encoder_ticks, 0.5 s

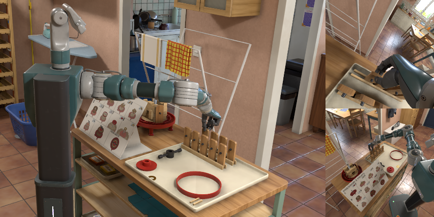R joints 78 110 -98 95 68 -37 52, 351 -650 127, 11 9 -99, 65 -76 0, 6, tips 15 35 125, 23 55 125, 6 56 126, -10 40 64, -21 39 58. Torso joints 751. Base. Camera -1501 -371 903, 94 -3 -35, -1 -100 5
2932,3296,931,3127,2821,1628,2643,6,15,35,125,23,55,125,6,56,126,-10,40,64,-21,39,58,751,0,0,2048

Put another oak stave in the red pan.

2933,3311,977,3142,2842,1581,2620,0,17,56,117,22,47,122,5,44,121,-10,40,58,-20,40,54,751,0,0,2048
